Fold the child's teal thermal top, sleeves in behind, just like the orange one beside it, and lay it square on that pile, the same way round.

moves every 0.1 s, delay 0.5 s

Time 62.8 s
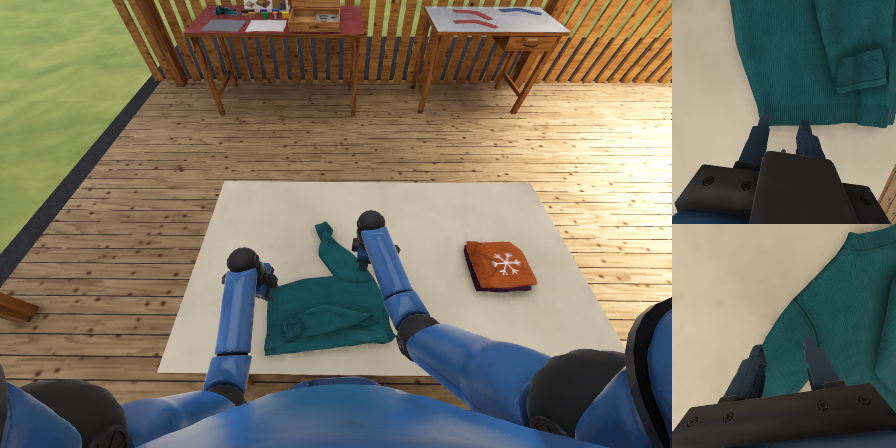C554 R524710360500600499479499402050e544646283 L447711333510599503491504400036e445653250 E497554

R497501500 L500501502
R499500499500500500500
hold
hold
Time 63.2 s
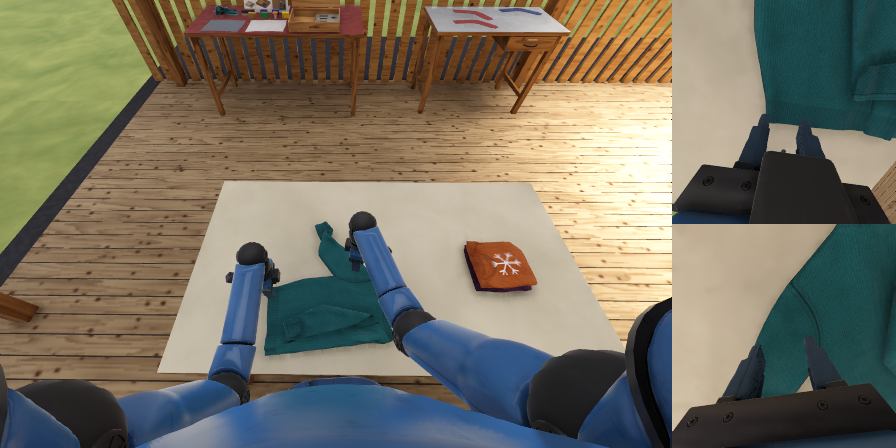C554 R519712361500600500475500403050e542644285 L446713336502600501506500400036e446652256 E497554

hold
hold
R500503500 L500503499
R500507500 L500507499
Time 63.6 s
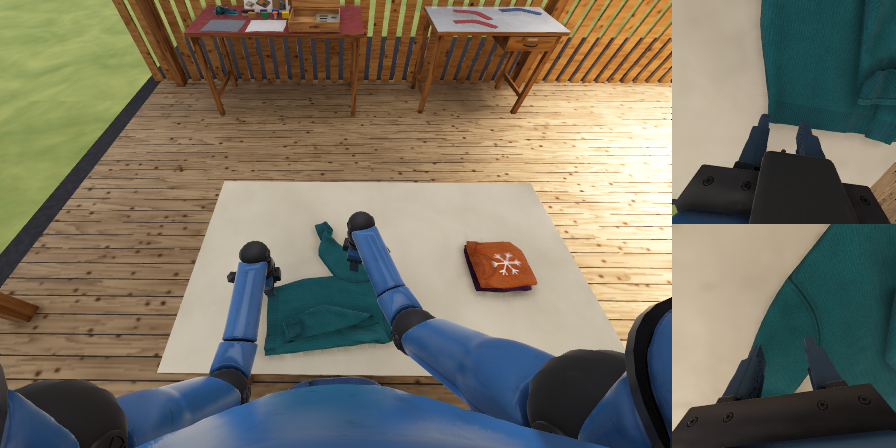C554 R518713361500600500474500403050e542644285 L446714337500600500509500400036e446652257 E497554

R499511500 L499510500
R498515500 L499513500
R498517500 L499515500
R498518500 L499516499
R498516500 L499515499
